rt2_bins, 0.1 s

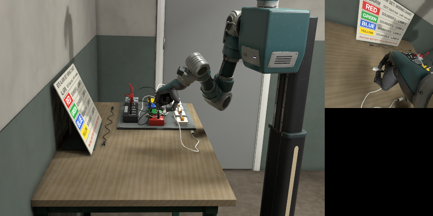R 382 -102 145, 11 13 -99, 74 -68 -1, 0, tips 18 35 106, 19 57 108, 7 45 63, -10 43 56, -22 42 52. Base. Camera 774 1261 591, -26 -92 -29, -97 26 3

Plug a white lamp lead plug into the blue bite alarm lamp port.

0 130 109 128 125 130 124 255 128 128 128 128 128 128 128 128 128 128 128 128 128 128 128 128 128 128
